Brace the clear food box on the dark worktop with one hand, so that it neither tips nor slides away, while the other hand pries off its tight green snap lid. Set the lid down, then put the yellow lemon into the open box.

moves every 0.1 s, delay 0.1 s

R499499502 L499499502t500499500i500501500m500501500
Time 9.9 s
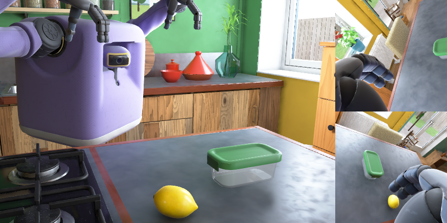C513 R451500447500600501592501460082t517489604i526592607m507592607e376502432 L512490507500600500408499540082t517511604i526408607m507408607e510462588

R502499500501501499500 L500499500499501499500t500489501i500512500m500512500
R506500498502503497500 L501500497498502498500
R513502495504505494500 L504501492497504497500t500485501i500512500m500512500
R520504492507508491500 L506503486495506495500t500487500i500511500m500511500
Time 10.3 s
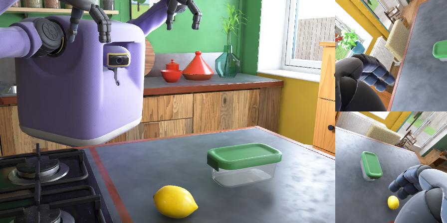C513 R453500446503600503590499457082t517489604i526592607m507592607e377503432 L512491505501600499409502542068t517501605i526418607m507418607e510463588

R525506490509510490500 L508504481494508494500t500498500i500501500m500501500
R528507489510511489500 L509505478493510493500t500487500i500510500m500505500
R529506489510511488500 L509505477492510492500t500496500i500505500m500505500
R528506489510512487500 L509505477491510491500i500505500m500505500e501505497
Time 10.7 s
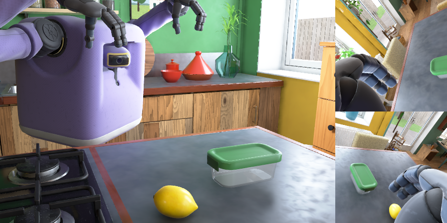C513 R465503441519597515582493444082t517489604i526592607m507592607e378507431 L516493496510599489416514552050t517491606i526425607m507425607e511466587

R528506489510512487500 L510505476491511491500t500495499i500505499e501505497
R528507488510511488500 L510504476492511491500t501480497i500514497m500508499
R528507488510511488500 L510505477492510492500t500499500i500502500m500501500
R528507489510512488500e515520500 L510506477492510492500t500506500i500499500m500499500
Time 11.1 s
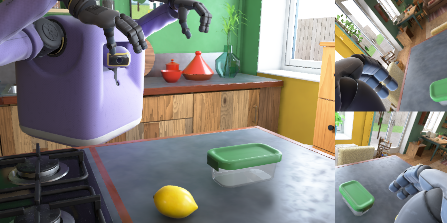C513 R478507436539589524570488429082t517489604i526592607m507592607e381511431 L521496484519595475428531562031t517480605i526433606m507433606e512469585

R528507490510512488500 L511506477492510492500
R529507489510511488500 L511505476491511492500
R528507489510511487500 L510505476491511492500
R528507489510512487500 L510506477492510491500
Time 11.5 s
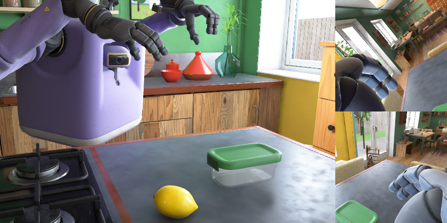C513 R491510431558576529554489417082t517489604i526592607m507592607e388520431 L526498473524588460443547567043t517489605i526430606m507430606e513475582

R528508490510512488500 L510506477492510491500
R529508490509512488500 L510505477492511492500
R528507490509511488500 L510505478492510493500
R526507491509510489500 L509504481493508493500
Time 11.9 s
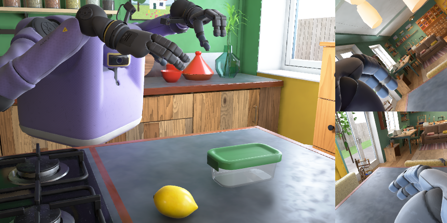C513 R504513425576560526537494407082t517489604i526592607m507592607e398531434 L531501461527580446459560569044t517490605i526430606m507430606e513483578

R521505493508509491500 L506503486494507494500
R515503496505507493500 L503501491496505496500
R508501499502504496500 L502500496
R502499500501501499500 L500499500499501499500
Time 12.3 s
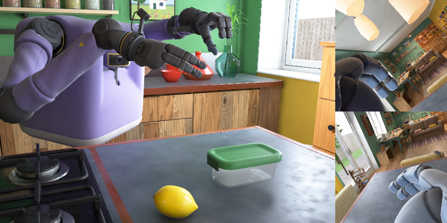C513 R513516422585547523526500403082t517489604i526592607m507592607e407539439 L533503455528574438470568567044t517490605i526430606m507430606e510489573

R499498501 L499499502
hold
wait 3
R499497502 L498497503
L498497504
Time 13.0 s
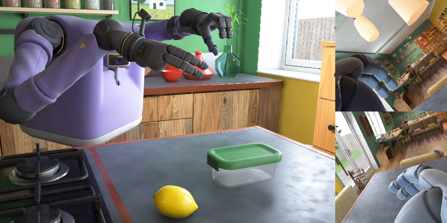C513 R514516422585547523526500403082t517489604i526592607m507592607e408539439 L533503454528573438471568567044t517490605i526430606m507430606e510490573

R499497502
hold
R499498502
hold
Re494490493
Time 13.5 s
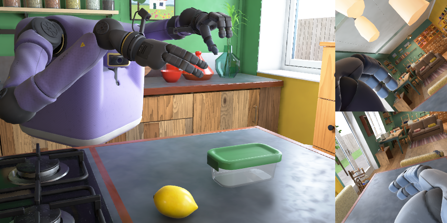C513 R513515422585547523526500403082t517489604i526592607m507592607e408539439 L533502455528573438471568567044t517490605i526430606m507430606e510489573

Re487479487 Le498497498
Re485474486
Re485473487
Re489474489 L499499502
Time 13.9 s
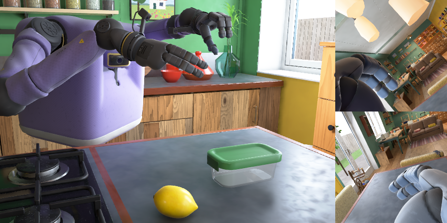C513 R513515422585547523526500403082t517489604i526592607m507592607e403532435 L533502455528573438471568567044t517490605i526430606m507430606e510488573

R499498501e491476491
Re492477493
R498498501e493479494
Re495481495
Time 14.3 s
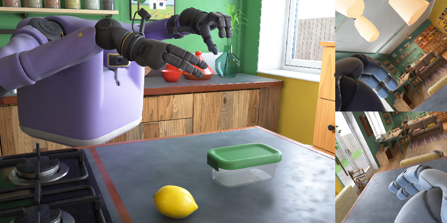C513 R514515422585547523526500403082t517489604i526592607m507592607e399521431 L533502455528573438471568567044t517490605i526430606m507430606e510488573

R499499502500500500500e496482496
Re497483497
R499498501e499486498
Re499486498
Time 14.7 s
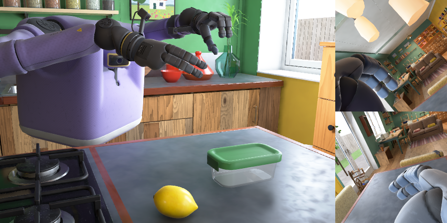C513 R513515422585547523526500403082t517489604i526592607m507592607e396513429 L533502455528573438471568567044t517490605i526430606m507430606e510488573

R499499501e499485498
Re500488499
Re500489499
Re500489499
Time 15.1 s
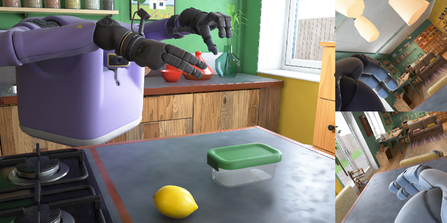C513 R513515422585547523526500403082t517489604i526592607m507592607e395507428 L533502455528573438471568567044t517490605i526430606m507430606e510488573

R499499501500501500500e500490499
Re500490499
R499498502501500500500e501491500
Re502491500
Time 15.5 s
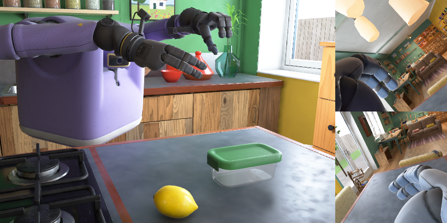C513 R513515422585547522525500403082t517489604i526592607m507592607e395502428 L533503455527573438471568567044t517490605i526430606m507430606e510489573

R499499502e502489500
Re501488499
Re503490500
Re502490500 Le499501497
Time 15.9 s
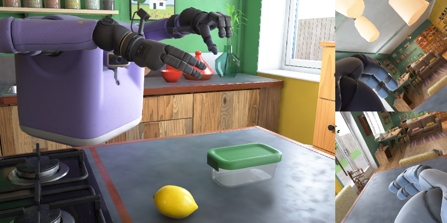C513 R513515422585547523526500403082t517489604i526592607m507592607e394497428 L533502455528573438471568567044t517490605i526430606m507430606e510488573

Re502488501 Le499500498
Re502488501
R500499502e502489501
Re502490501
